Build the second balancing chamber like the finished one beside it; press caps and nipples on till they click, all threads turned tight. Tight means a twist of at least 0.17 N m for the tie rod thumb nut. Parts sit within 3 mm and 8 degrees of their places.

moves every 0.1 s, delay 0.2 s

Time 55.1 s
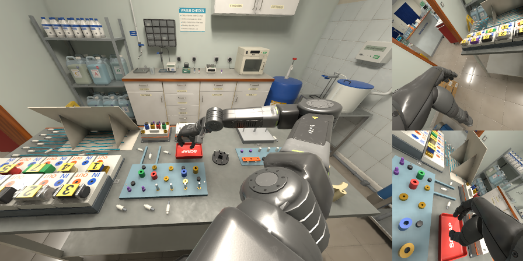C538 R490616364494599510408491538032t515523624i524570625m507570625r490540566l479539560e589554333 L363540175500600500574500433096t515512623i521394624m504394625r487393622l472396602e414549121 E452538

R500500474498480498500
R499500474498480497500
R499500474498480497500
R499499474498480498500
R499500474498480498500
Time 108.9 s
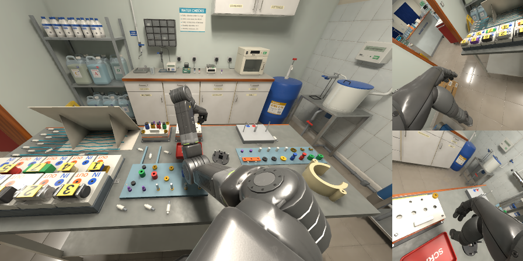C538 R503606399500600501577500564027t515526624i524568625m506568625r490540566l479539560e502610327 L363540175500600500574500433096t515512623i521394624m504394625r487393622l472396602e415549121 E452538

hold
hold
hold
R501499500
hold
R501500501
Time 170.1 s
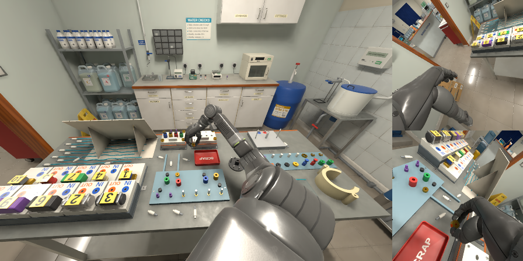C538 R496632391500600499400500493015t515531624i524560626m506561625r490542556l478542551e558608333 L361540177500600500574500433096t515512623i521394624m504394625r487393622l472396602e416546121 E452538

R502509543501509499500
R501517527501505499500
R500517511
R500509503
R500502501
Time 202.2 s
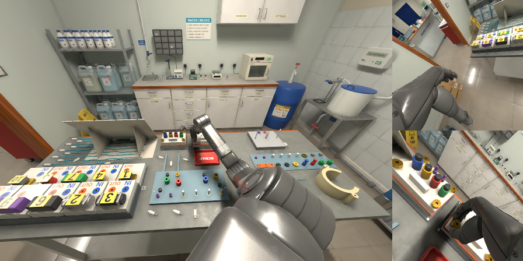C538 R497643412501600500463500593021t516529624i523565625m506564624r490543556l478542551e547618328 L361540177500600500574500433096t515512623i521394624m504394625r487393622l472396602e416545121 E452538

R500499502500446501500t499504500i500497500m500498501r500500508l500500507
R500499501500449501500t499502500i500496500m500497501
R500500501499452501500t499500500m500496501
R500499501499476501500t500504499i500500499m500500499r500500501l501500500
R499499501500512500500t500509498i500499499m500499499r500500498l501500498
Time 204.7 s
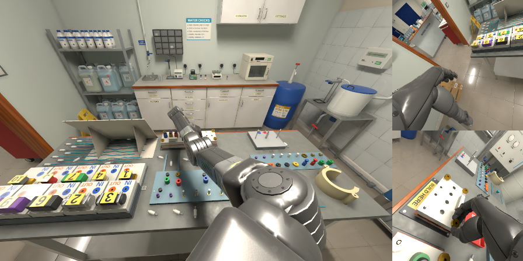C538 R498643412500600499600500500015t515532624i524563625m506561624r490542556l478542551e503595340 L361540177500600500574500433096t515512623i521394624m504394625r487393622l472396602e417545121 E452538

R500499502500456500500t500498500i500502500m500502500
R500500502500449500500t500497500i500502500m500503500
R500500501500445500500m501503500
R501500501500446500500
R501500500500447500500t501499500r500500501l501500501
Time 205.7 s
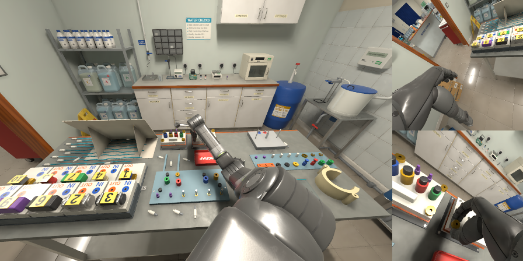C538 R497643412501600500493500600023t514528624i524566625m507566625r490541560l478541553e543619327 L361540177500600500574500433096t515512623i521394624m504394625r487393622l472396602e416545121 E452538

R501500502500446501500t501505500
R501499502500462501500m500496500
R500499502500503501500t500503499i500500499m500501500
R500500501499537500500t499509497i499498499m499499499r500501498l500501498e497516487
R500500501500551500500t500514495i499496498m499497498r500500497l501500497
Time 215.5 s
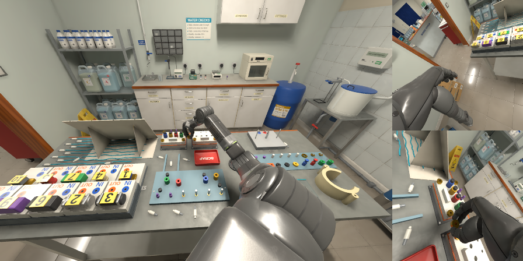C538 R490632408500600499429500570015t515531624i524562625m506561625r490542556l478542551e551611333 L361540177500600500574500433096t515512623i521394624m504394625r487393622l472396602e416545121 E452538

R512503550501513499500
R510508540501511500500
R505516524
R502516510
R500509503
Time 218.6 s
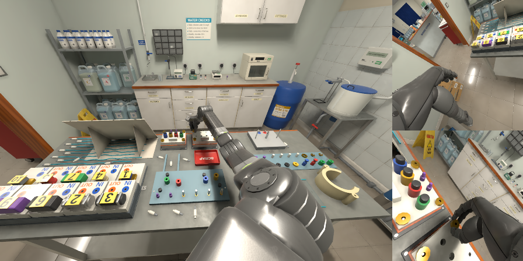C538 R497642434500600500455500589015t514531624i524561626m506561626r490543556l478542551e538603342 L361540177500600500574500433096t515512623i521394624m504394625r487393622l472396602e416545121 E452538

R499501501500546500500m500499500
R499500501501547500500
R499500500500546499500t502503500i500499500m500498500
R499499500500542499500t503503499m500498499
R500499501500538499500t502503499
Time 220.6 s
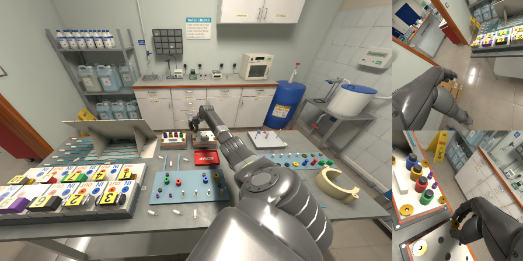C538 R496642434501600500445500583019t515529624i524563625m506563625r490540566l478539559e538601342 L361540177500600500574500433096t515512623i521394624m504394625r487393622l472396602e416545120 E452538

R499499501500558500500r500500497l501500497
R499499501500557499500t502512497i499494498m500494498r500500497l500500498
R499498501501549499500r500500497l500500498
R500498501501540499500r500500497l500500498
R500499501500535500500t503511497i499495499m500496498
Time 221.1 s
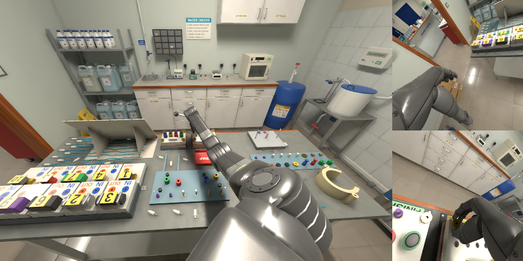C538 R497643434499600499537501593015t514532623i523562625m506562624r490540562l479540556e523604341 L361540177500600500574500433096t515512623i521394624m504394625r487393622l472396602e416545121 E452538

R500499501500515500500t502505499i500498500m500498500r500500499
R500498501500489499500t501500500i500501500m500501500r500500502l500500501
R501499501500472499500t500499500i500501500m500501500r500500502
R501499501500464500500t500498500i500502500m500502500
R501500500500454501500
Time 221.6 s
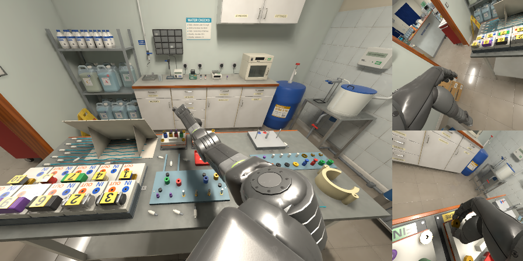C538 R497643434500600500567500574016t513531624i524562625m506562625r491540560l479540554e514596343 L361540177500600500574500433096t515512623i521394624m504394625r487393622l472396602e417545121 E452538

R501500500500447501500i500501500
R501499500500443500500
R501499501500445500500t501504500i500497500m500497500r499500505l500499505
R501499501500447501500t502504500i500499500m500499500r499500504e523482512
R500499501500453502500t502509498i500497499m500497499r500501501l500500502e517474516
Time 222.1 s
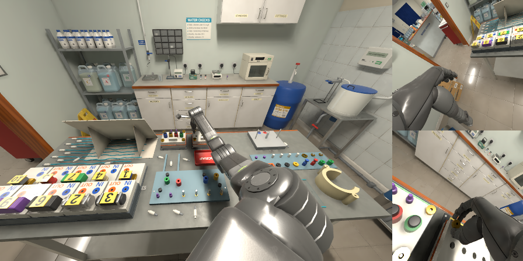C538 R496643433501600500489501599020t514529624i524564625m506564625r491540562l479540555e531606339 L361540177500600500574500433096t515512623i521394624m504394625r487393622l472396602e416545121 E452538

R501499501500486501500t501514496i499496499m500495498r500500497l501501497e506492505
R501500502500525501500i499496499r500500497l501501497
R500500501500547501500t498514496i499495499m500495498r500500497l501501497e488520487
R500500501500554500500t499514496r500500497l500500498
R501500502500557500500l500500498
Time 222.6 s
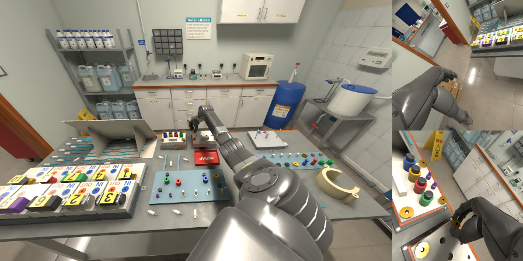C538 R496642433501600500449500586016t516531624i523561625m506562625r490540563l479540556e537602342 L361540177500600500574500433096t515512623i521394624m504394625r487393622l472396602e416545121 E452538

R501500502500559500500m499493498r500500497l500500498
R501500501500553499500
R502500501500544499500r500501497l500501498
R502500501500536499500
R502500500500528500500t501509497i499497499m500496498
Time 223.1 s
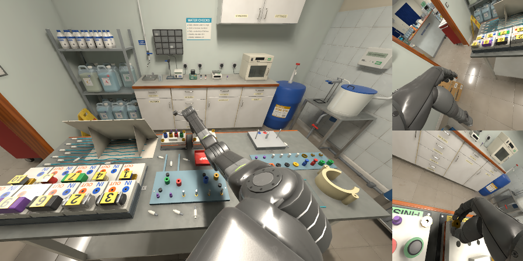C538 R496643434499600500544500590015t514532624i523561625m506563625r490540559l479540553e521603341 L361540177500600500574500433096t515512623i521394624m504394625r487393622l472396602e417545121 E452538

R502500500500504500500t500503500i500499500m500499500r500500501l500500501
R502500500500480500500t500499500i500501500m500501500l500499501
R502499499500468500500t500499500i500502500m500501500r500499501
R502500499500459500500t499499499i500502500m500503500
R501500500500449500500t499499500i500502500m500503500
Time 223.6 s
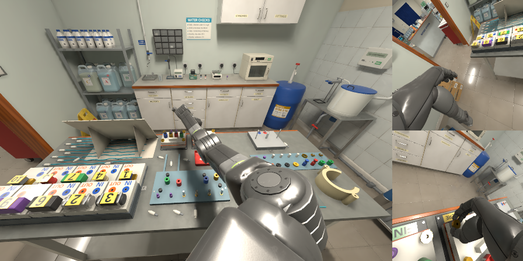C538 R497643434500600500564500577017t515530625i524561625m506563625r490541558l478540553e515597342 L361541177501600500574499433096t515512623i521394624m504394625r487393622l472396602e417545121 E452538

R501500501500444500500
R500498501500443501500t501500500m501500500r500500502l501500502
R500498501500444501500t501502500i500501500m501500500r500500508l501499507
R499498500500446501500t501506499i500499500m500498500r500501506l501499506e521479514
R499498501501463502500t500503500i500497500m500497500r500501505
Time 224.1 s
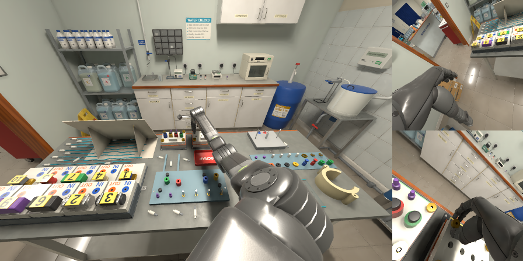C538 R497643434501600499483501598022t514528624i524564625m506566625r490540559l478540553e532606340 L361540177500600500574500433096t515512623i521394624m504394625r487393622l472396602e416545121 E452538

R500498501501502502500t500503499i500499500m500499500
R499498501501534501500t500508498i500498500m500497499r500500499l500501499e495517489
R499499500500549500500t500514496i499496499m500496498r500500497l500500497
R499499501500555500500i499495498l501500497
R499499501501556500500t502513496i499493498m500494498r500500497l501500497
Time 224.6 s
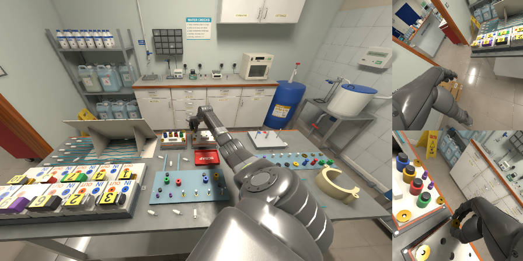C538 R497643433501600500456501590018t515531624i524563625m506564625r490540566l479539559e537603341 L361540177500600500574500433096t515512623i521394624m504394625r487393622l472396602e416545121 E452538

R499498502501557500500r500500497
R499498502501549499500t503513496l500500498
R500498501500541499500t503514496m499496499r499500497l500500498
R500498501500535500500t504514496i499495499l500500498
R500498501500527500500r500501497l500501498
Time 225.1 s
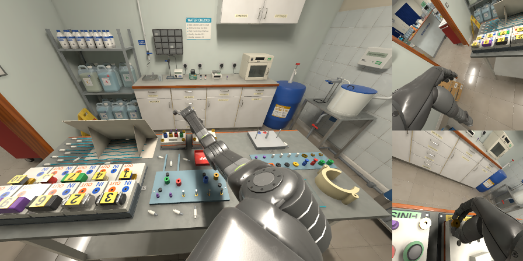C538 R497643434500600500549500587015t514532624i524561625m507562624r491540561l479539555e520602341 L361540177500600500574500433096t515512623i521394624m504394625r487393622l472396602e416545121 E452538

R500498501500514499500
hold
Rt504514496i499495498m500496498r499501499l500501499
hold
R501498501500498500500t503511497i499496498m500497498r500501499
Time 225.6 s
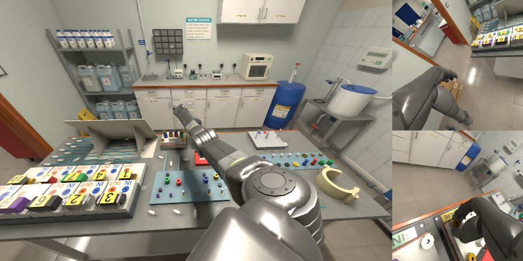C538 R497643434500600500578499563015t514532624i524562625m506562625r490541558l479540552e509590345 L361540177500600500574500433096t515512623i521394624m504394625r487393622l472396602e417545121 E452538

R501499501500493501500t501504499i500499500m500499500r501500500
R501499501500485501500t500499500i500501500m500501500l500499501
R501499501499471500500t500499500
R500499501499460500500t500498500i500502500m500502500
R501500501500453500500t499498500i500503500m500503500
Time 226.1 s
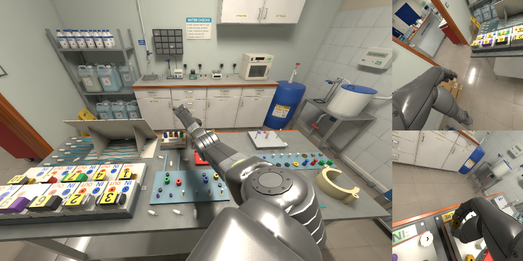C538 R497643434500600501571500570016t514531624i524562625m506562625r491542557l478541552e512595343 L361540177500600500574500433096t515512623i521394624m504394625r487393622l472396602e417545121 E452538

R501500500500448500500
R501500500500446500500m500501500
R500499500500446501500t501502500m501500501r499499506l501499505
R500499500499447501500t501504500i500496500m501496500r499499509l501499507
R500499501500449501500e514476515
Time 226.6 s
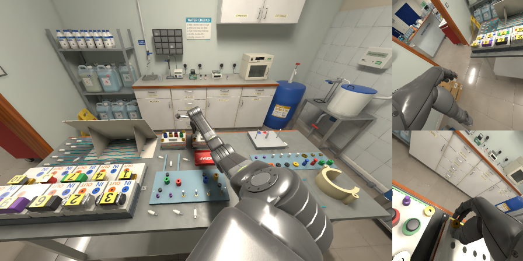C538 R497643434501600500496500600022t514528624i524565625m506566625r491542557l478540552e531606339 L361540177500600500574500433096t515512623i521394624m504394625r487393622l472396602e416545121 E452538

R499498501500472501500m500496500r500500504
R500499501500511501500t500505499i499501500m500499500r500500501e495509494
R499500500500541501500t501510497i499498499m500498499r500500497l500501498
R499499499500553501500t501515495i499496498m499496497l501500497
R499498500501555500500t503514495r500500497l501500497
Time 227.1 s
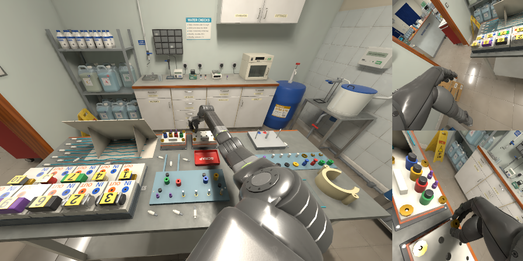C538 R497643434501600500445501584017t515530625i524563625m506562625r490540566l479539559e536602342 L361540177500600500574500433096t515512623i521394624m504394625r487393622l472396602e416545120 E452538

R499499501501557500500t503513496i499493498m500494497r500500497l501500498
R499498502501555499500m500494498l500500498
R499498502500548499500r500500497l500500498
R499498502500539499500m500495499r500500497l500500498
R499498502500533500500t504512497i499496499m500496499
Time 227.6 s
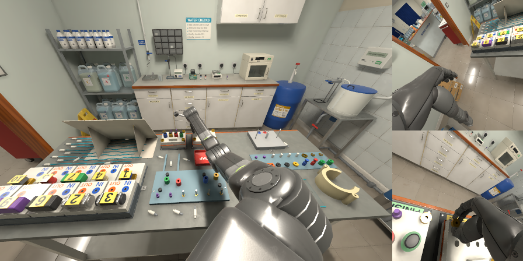C538 R497643433500600500538500592014t513532624i523562625m506561624r490540561l479539556e522605340 L361540177500600500574500433096t515512623i521394624m504394625r487393622l472396602e416545121 E452538

R500498501500513500500t502505499i500498500m500499500r500501500
R500498501500487500500t501500500i500501500m500500499r500500502l500500501
R500498501500470500500t500499500i500501500m500501500
R500499501500461500500t500499500i500502500m500502500
R501499501500452500500t500499500i500502500m500502500
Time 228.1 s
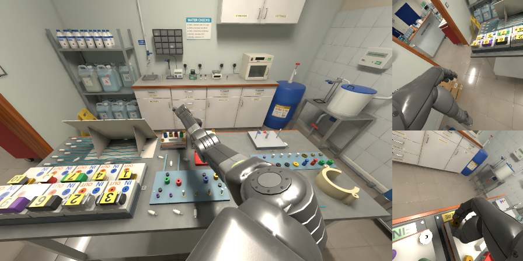C538 R497643433500600500567500574016t513531624i523563625m506561625r490541560l479539554e513597343 L361540177500600500574500433096t515512623i521394624m504394625r487393622l472396602e417545121 E452538

R500500500500446500500i500501500
R501500500500445501500i500499499
R501500501500445501500t501501500i500496500m500498501r500500505l500500505
R501499501500447501500m500497501
R500499500500456501500
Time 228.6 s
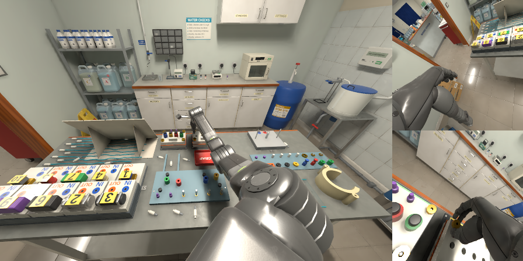C538 R496643433501600500488500599020t514529624i523565625m506564625r490540561l478539555e531607339 L361540177500600500574500433096t515512623i521394624m504394625r487393622l472396602e416545121 E452538

R499499500500491501500t501505499i500501500m500500499
R499500500499529501500t500511497i500499499m500498498r500500498l501500498e492514490
R500501500500549500500t501516495i499496498m500495497r500500497
R500500500500554500500l501500497
R499499501500556500500t504513497i499495499m500494498r500500497l501500497
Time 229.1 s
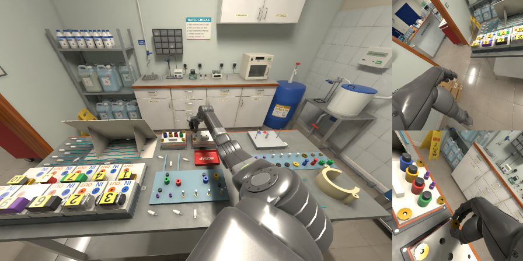C538 R496643433500600500453500588017t514530624i524562625m506562625r490540565l478539559e534604341 L361540177500600500574500433096t515512623i521394624m504394625r487393622l472396602e416545121 E452538

R499499502500558500500r500500497
R499499501501552499500l500500498
R499499501501543499500t504513496r500500497l500500498
R500499501500538499500
R500499501500525499500t502508498i500497499m500497499r500500499
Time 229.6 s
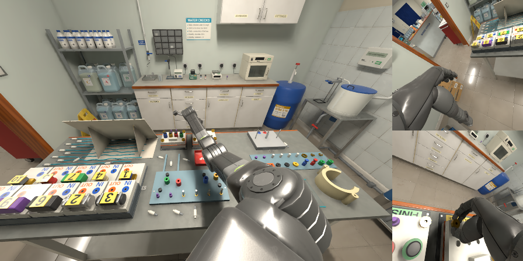C538 R497643434499600500545500589015t514532624i523562625m506561625r491540561l479539555e518604340 L361540177500600500574500433096t515512623i521394624m504394625r487393622l472396602e416545121 E452538

R500499501500499500500t500501500i500499500m500499500r500500501l500500501
R500499501500477500500t500499500i500501500m500501500
R501499501500467500500t501498500i500502500m500501500
R501500501500458500500i500503500m500502500r500500501
R501500500499448500500t500499500m500502500
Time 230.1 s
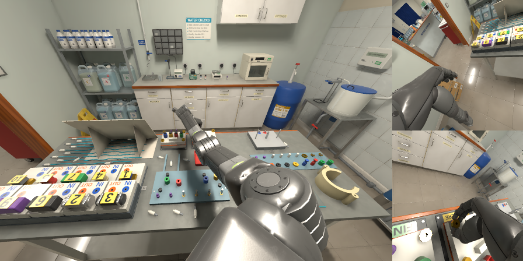C538 R497643434500600500562500579017t513530624i524562625m506562625r491540560l479539554e513599341 L361540177500600500574500433096t515512623i521394624m504394625r487393622l472396602e417545121 E452538

R501500500500443500500t500499500i500501500
R501499501500443500500t501503500i500499500m500498500r499500506l500500505
R501499501500445501500i499500500m500499500r499500505
R501499501500448501500t502509498i499498499m500497499r499501503l500500502e518476517
R500499501500475501500t501513496i499495499m500495498r500501497l501500497
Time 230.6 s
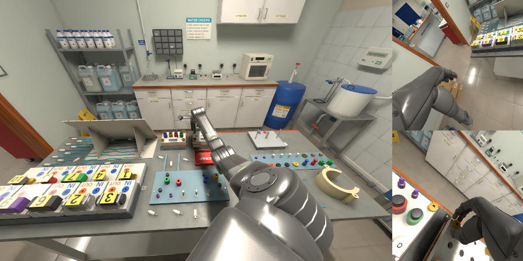C538 R496643434501600500476500597021t514529624i524565625m506565625r491540562l479539556e530607339 L361540177500600500574500433096t515512623i521394624m504394625r487393622l472396602e416545121 E452538

R501499501500515501500t500515496i500495499l501500497e495509494
R500500501500543501500i500495499m500496498l501501497
R500500501500555501500t500514496r500500497l501501498
R500500501500557500500t501514496l500500498
R500500502500559500500m499495499r500500497l500500498
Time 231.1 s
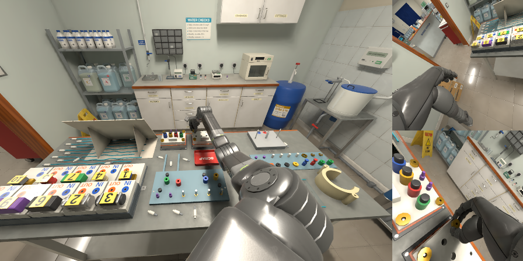C538 R496643433500600500461500592016t516531624i523562625m506562624r490540562l479540556e532606340 L361540177500600500574500433096t515512623i521394624m504394625r487393622l472396602e416546121 E452538

R500500502500555499500t502513496m499494498r500501497l500500498
R501499501500547499500t503513496l500501498
R501500501500539499500
R501500501500533499500t502511497i499497499m500496499r500501499
R501499501500510500500t500504499i500499500m500499500r499500500
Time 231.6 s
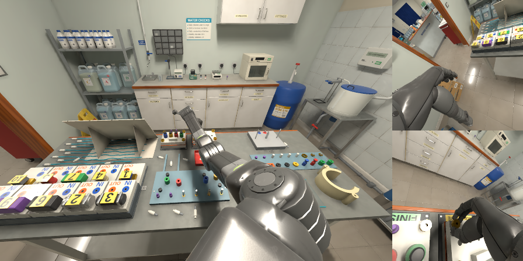C538 R497643434499600500553500585015t515532624i524562625m506562624r490541558l479540553e515602340 L361540177500600500574500433096t515512623i521394624m504394625r487393622l472396602e417546121 E452538

R501499500500485500500t499500500i500501500m500501500r500500501l500499501
R502500500500470500500t500499500i500501500m500501500
R502500500500461500500t500498500i500502500m500502500
R501500501500451500500m500502500
R501500500500445500500
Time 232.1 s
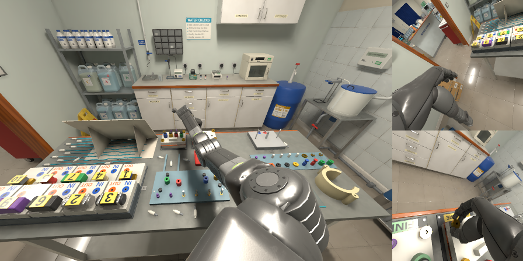C538 R497643434500600500556500583018t516530625i524563625m506563625r490541558l478540553e514601340 L361540177500600500574500433096t515512623i521394624m504394625r487393622l472396602e417546121 E452538

R501499500500443500500i500499500
R501499501500443501500t499501500i500497501m501496501r500499508l501499507
R500499501500445501500
R500499501500462501500t500505499i500500499m501500500r500499506
R500500500500502501500t501511497i500498498m500498498r500500499l500501500
